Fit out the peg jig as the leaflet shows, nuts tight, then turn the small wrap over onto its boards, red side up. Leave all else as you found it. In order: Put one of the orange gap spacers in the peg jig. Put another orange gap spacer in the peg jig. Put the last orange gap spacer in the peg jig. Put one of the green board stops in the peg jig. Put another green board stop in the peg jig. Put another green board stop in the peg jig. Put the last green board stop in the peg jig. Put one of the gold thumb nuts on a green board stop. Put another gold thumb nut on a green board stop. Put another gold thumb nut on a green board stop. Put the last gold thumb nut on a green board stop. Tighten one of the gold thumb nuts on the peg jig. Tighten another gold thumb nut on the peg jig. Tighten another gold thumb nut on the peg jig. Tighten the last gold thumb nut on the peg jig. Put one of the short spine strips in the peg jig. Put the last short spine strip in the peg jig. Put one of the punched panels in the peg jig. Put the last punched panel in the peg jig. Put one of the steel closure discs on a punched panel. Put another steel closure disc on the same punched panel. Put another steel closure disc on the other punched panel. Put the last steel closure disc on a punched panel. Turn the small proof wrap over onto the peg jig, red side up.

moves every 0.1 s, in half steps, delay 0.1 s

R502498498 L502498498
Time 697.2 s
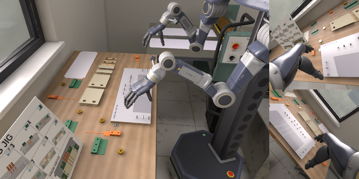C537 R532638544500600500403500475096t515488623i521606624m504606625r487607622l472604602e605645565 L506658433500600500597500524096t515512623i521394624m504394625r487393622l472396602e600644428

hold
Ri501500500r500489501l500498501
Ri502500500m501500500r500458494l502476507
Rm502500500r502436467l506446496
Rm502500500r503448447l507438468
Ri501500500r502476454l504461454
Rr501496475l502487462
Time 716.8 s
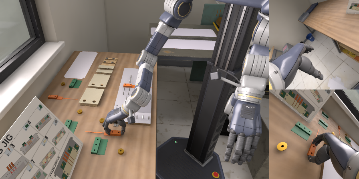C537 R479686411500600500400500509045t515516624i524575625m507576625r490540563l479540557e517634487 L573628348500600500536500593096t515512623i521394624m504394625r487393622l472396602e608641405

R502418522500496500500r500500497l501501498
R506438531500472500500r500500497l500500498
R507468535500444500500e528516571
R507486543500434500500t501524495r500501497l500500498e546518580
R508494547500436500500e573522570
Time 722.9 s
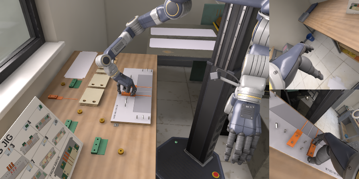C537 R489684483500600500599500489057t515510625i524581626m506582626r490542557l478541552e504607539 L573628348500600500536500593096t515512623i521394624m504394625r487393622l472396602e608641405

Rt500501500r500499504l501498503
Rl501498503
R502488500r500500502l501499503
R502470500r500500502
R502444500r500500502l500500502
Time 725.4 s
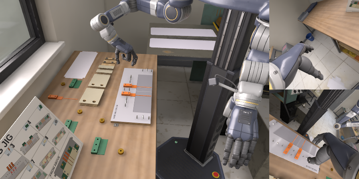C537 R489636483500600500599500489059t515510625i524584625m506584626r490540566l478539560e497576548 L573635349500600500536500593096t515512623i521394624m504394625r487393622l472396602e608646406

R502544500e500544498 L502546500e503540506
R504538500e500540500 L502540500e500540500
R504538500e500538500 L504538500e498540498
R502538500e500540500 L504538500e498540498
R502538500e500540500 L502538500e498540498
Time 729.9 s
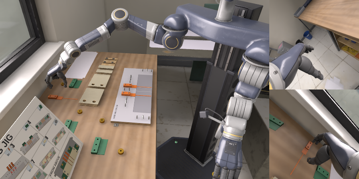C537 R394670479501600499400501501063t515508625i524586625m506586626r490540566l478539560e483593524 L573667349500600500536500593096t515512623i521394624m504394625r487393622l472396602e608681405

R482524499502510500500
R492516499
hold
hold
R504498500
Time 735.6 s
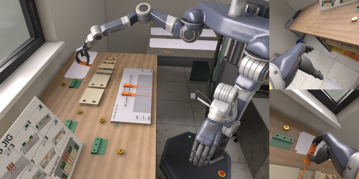C537 R418669545499600500406499534045t515519624i523578625m506578625r490542556l478541551e514595557 L563667372500600500558500581096t515512623i521394624m504394625r487393622l472396602e610681417

hold
R502500500502500500500
R508494505
R508492505 L508496503
hold
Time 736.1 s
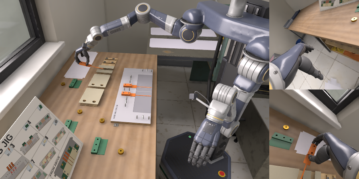C537 R418669544499600500406499533045t515519624i523578625m506578625r490542556l478541551e515594558 L562667371500600500558500581096t515512623i521394624m504394625r487393622l472396602e610681417

hold
hold
hold
hold
Re500518506
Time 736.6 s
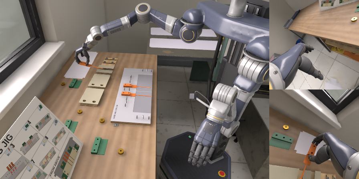C537 R418669544500600500406499533045t515519624i523578625m506578625r490542556l478541551e515594558 L562667371500600500558500581096t515512623i521394624m504394625r487393622l472396602e610681417

Re503536514
Re503542514
Re505540512
Re505544510
Re503548506 Le498500500
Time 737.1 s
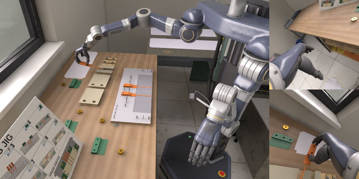C537 R418669544500600500406499533045t515519624i523578625m506578625r490542556l478541551e516602562 L562667371500600500558500581096t515512623i521394624m504394625r487393622l472396602e610681417

Re502548502
Re500546498
Re498546494
Re501546492
R509498493e504542494
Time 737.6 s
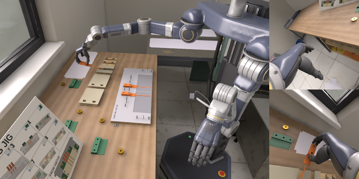C537 R418669544500600500406499534045t515519624i523578625m506578625r490542556l478541551e517615563 L562667371500600500558500581096t515512623i521394624m504394625r487393622l472396602e610681417

R524498482500498500500e511526507
R542498471500496500500
R564498459500494500500
R579498446500492500500
R585498441500492500500e528508528
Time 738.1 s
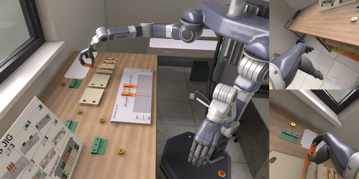C537 R428669536499600500405499530045t515519624i523578625m506578625r490542556l478541551e522622567 L562667371500600500558500581096t515512623i521394624m504394625r487393622l472396602e610681417

R587498439500492498500
R589500439500492498500
R587500439500492498500
R587500439500490498500e511506509
R589500439498490498500e509504507
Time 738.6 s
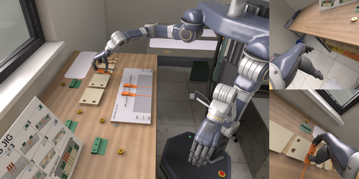C537 R452669520499600501403499523045t515519624i523578625m506578625r490542556l478541551e529626573 L562667371500600500558500581096t515512623i521394624m504394625r487393622l472396602e610681417

R587498439498492498500e502508498
R587500439500492498500e497508494
R587500439500492498500t500522495i500489499r500501499e491508489
R587500441500492498500e485508483
R585502443500490498500e482510478
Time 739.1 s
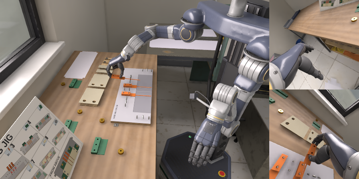C537 R476669503499600500401499515045t514519624i524578625m506578625r490542556l478542551e530628573 L562667371500600500558500581096t515512623i521394624m504394625r487393622l472396602e610681417

R572508450500492498500e480512476
R549516466500496498500e486514481
R526522482e493512487
R511518493
R504514498t503522495m500489498
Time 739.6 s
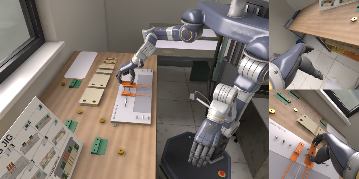C537 R490673493500600500401500510044t513519624i524578625m506578625r490543556l478542551e527632568 L562667371500600500558500581096t515512623i521394624m504394625r487393622l472396602e610681417

R502512500
R502510500
hold
hold
hold
R502510500
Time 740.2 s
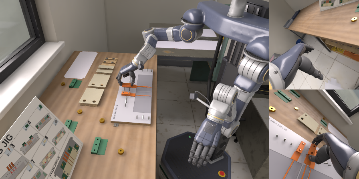C537 R490676493500600500401500510045t514519624i524578625m506578625r490543556l478542551e527633568 L562667371500600500558500581096t515512623i521394624m504394625r487393622l472396602e610681417

R504520500
R504522500
R502518500500502502500
R502518500
R502518500
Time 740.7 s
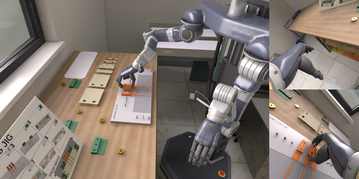C537 R490680493500600500401499511045t514519624i524578625m506578625r490543556l478542551e529636568 L562667371500600500558500581096t515512623i521394624m504394625r487393622l472396602e610681417

R502518500t504522495i498489498
R502516500
R502508500
R502504500
hold
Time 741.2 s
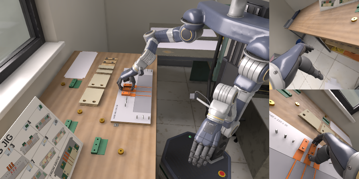C537 R490684493499600500401499511045t515519624i523578625m506578625r490543556l478542551e530638568 L563667371500600500558500581096t515512623i521394624m504394625r487393622l472396602e610681417

R502504500500500500500
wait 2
Rt501511499i500494500m500494499
Rt500501500i500500501m500499500
Rt500498500i500502500m500502500
Rt500497500i500503500m500503500
Rt500496500i500504499m500504500
Rt500492500i500505500m500505500r500499502l500499502
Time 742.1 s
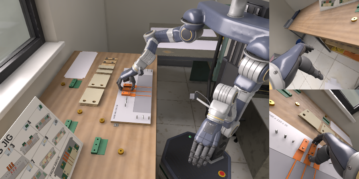C537 R490684493500600500401500511049t515517624i524581626m506581625r490543556l478542551e530638568 L563667371500600500558500581096t515512623i521394624m504394625r487393622l472396602e610681417

Rt500491500i500502500m500503500r500498506l500499504
Rt500491500i500501500m500501500r500499504l500499503
Rt501492500r500499503l501499505
Rr500499505
R504494500l501499504e496492500
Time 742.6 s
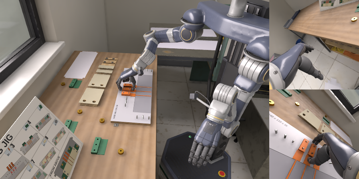C537 R490684493500600500401500511060t515509624i524584625m506584625r490541561l478540556e530638568 L562667371500600500558500581096t515512623i521394624m504394625r487393622l472396602e610681417

R504478500r500500504e492486499
R502458498t500501501e488482499
R502440498t500503500l500500501e482476495
R502440500t500504500r500500501e484476497
R502454500e488482497
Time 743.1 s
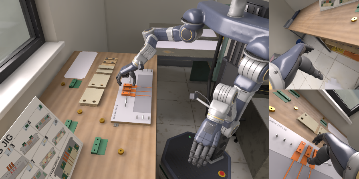C537 R490674493499600500401499511061t516508624i524584625m506584625r490540565l478539559e527634568 L562667371500600500558500581096t515512623i521394624m504394625r487393622l472396602e610681417

R502472500t499501500
hold
hold
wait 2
B501499500
B508495499
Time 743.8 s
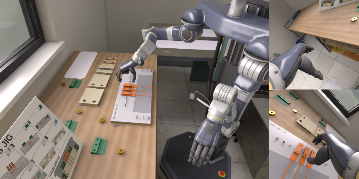C537 R490669493500600500401500511059t515509624i524584625m506584625r490540566l478539560e526631568 L562667371500600500558500581096t515512623i521394624m504394625r487393622l472396602e610681417

B520487499
B530480498
B531479498
B525484498
B512492499
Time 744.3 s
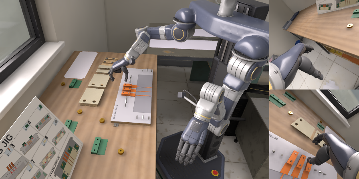C537 R476670496500600500401500512059t515509624i524584625m506584625r490540566l478539560e513631570 L548668373500600500559500581096t515512623i521394624m504394625r487393622l472396602e596681419

hold
hold
hold
hold
hold
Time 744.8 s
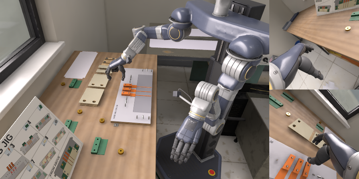C537 R475669497499600500401499512059t515509624i524584625m506584625r490540566l478539560e510631571 L546667374500600500559500581096t515512623i521394624m504394625r487393622l472396602e593681420

R500500500
hold
hold
hold
R484500505t500504500i500497500m500497500
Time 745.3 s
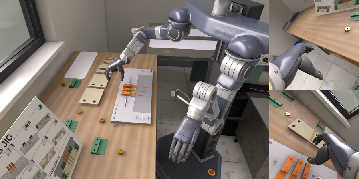C537 R474669497500600500401500512059t515509624i524584625m506584625r490540566l478539560e510631571 L545667374500600500559500581096t515512623i521394624m504394625r487393622l472396602e593681420

R461500511t500510500i500490500m500495500
R438498517t500505500i500495500m500495500
R422498520t500504500i500495500m500495500
R412498523t500503500i500497500m500495500e494484502
R408498525500498500500m500495500e490482497
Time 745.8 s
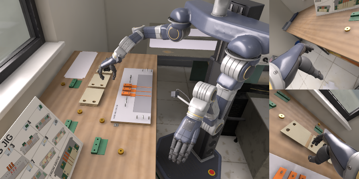C537 R460669500500600500401500512047t515516624i524577625m506579625r490540566l478539560e510630572 L545667374500600500559500581096t515512623i521394624m504394625r487393622l472396602e593681420

R406496526t500502500m500499500e487486491
R406498524t501509499i500495499m500496499r500500498l501500498e483490487
R406498524t500502500i500498500m500498500r500500499l501500500e480490480
R406498524t500508499i500496499m500495499r500500498l500500498e476486476
R406496524t500497500i500502500m500501500r500500501l500500501
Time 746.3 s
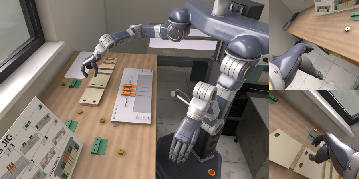C537 R433669507501600500401501511034t515523624i524571625m506573625r490540565l479539559e506626569 L545667374500600500559500581096t515512623i521394624m504394625r487393622l472396602e593681420

R408498525500498502500
R414506523i500503501
R424512520
R449520512
R477524506
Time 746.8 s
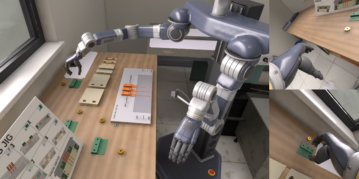C537 R408671514501600500400501510038t515520624i524574626m506573625r490540566l479539560e498623559 L545667374500600500559500581096t515512623i521394624m504394625r487393622l472396602e593681420

R494516502
hold
hold
hold
R500518498e498500496
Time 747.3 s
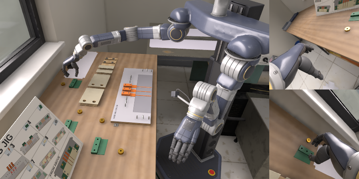C537 R405675515500600500400500510038t515520624i524574626m506574625r490540566l479539560e497625556 L545667374500600500559500581096t515512623i521394624m504394625r487393622l472396602e593681420

R500538496
R500544496
R500542496
R500538498
R502530500
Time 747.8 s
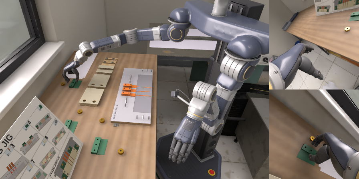C537 R404685514500600500400500510038t515520624i524574626m506574625r490540566l479539560e497628555 L545667374500600500559500581096t515512623i521394624m504394625r487393622l472396602e593681420

R504516500
R502502500500500502500
hold
Rt500499501
Rt500503501i500495500m500497501
Rt500504501i500494500m500496501
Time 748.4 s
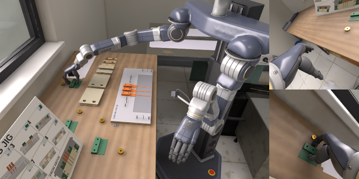C537 R404688514500600500400500510039t515520624i524574626m506574625r490540566l479539560e498631554 L545667374500600500559500581096t515512623i521394624m504394625r487393622l472396602e593681420

Rt500505500i500494500m500495500
Rt500506500i500494500m500494500
Rt500507500i500494500m500494500
Ri500498500m500495500
Rt500507499m500500499
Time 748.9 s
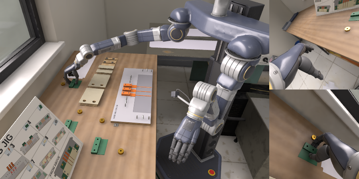C537 R404688514500600500400500510025t515526625i524566626m506566626r490540566l479539560e498630554 L545667374500600500559500581096t515512623i521394624m504394625r487393622l472396602e593681420

Rt500504499
Rt500510497i499493498m500495498r500500499l500500499
Rt501516495i499488497m499489497r500500497l500500497
R504498500t502522493i498485496m499486496l501500497
R504480500m499488496r500500497
R502456500i498488496r500500497l501501498
R502432500m500490496l501501498e493466507
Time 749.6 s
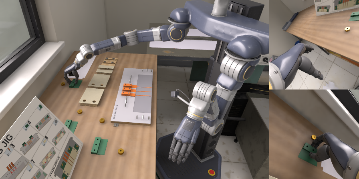C537 R404687514500600500400500510021t515528624i524564626m506564625r490540563l479539557e498630554 L545667374500600500559500581096t515512623i521394624m504394625r487393622l472396602e593681420

R502420498r500500497l500500498e491458507
R502430498r500500497l500500498
R502452498
R502474500r500501497l500501498
hold
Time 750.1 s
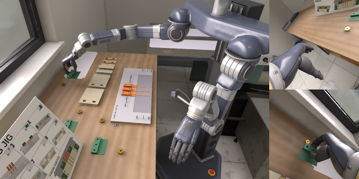C537 R404670514499600500400499510021t515528625i524563626m506564625r490540559l479540554e496622556 L545667374500600500559500581096t515512623i521394624m504394625r487393622l472396602e593681420

hold
Rr500501499l500501498
hold
B500504494
Rr499502499 B499512484
B498520472
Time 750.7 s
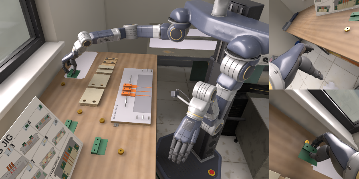C537 R404669515500600500401500510021t515528625i524563626m506564625r490541556l478542551e497622557 L544667374500600500559500580096t515512623i521394624m504394625r487393622l472396602e593681420

B498528461
B498535452
B497541444
B497546436
B498550430
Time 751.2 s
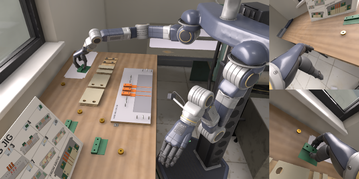C537 R420669531500600500404500526021t515528625i524563626m506564625r490543556l478542551e518621557 L535667370500600500572500570096t515512623i521394624m504394625r487393622l472396602e590681407

B498553427
B498555425
B498555424
B498553426
B498551429
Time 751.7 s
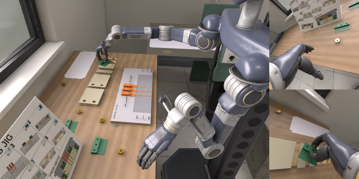C537 R452669553500600500415500553021t515528625i524563626m506564625r490543556l478542551e553622551 L517667366500600500588500547096t515512623i521394624m504394625r487393622l472396602e580681386

B498548433
B498543440
B498537448
B498531457
B498524468
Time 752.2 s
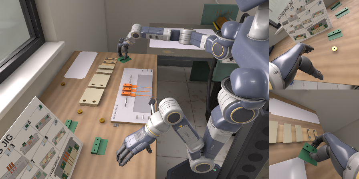C537 R483669564500600500430499572021t515528625i524563626m506564625r490543556l478542551e581622537 L501667366500600500597500524096t515512623i521394624m504394625r487393622l472396602e567681371

B499516479
B500507490
hold
hold
hold
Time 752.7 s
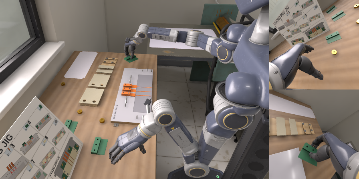C537 R493669566500600500436500577021t515528625i524563626m506564625r490543556l478542551e588622532 L496667367500600500599500517096t515512623i521394624m504394625r487393622l472396602e562681367

hold
hold
hold
hold
R502498480500492500500
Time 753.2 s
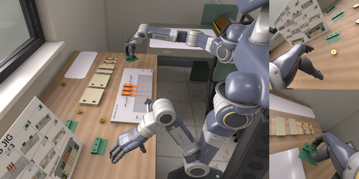C537 R493669566500600500436500576021t515528625i524563626m506564625r490543556l478542551e588622532 L496667367500600500599500517096t515512623i521394624m504394625r487393622l472396602e562681367

R503498460500480500500
R505498438500470500500
R505498418500460500500
R506498408500454500500e526510504
R506498404500454500500e520506504
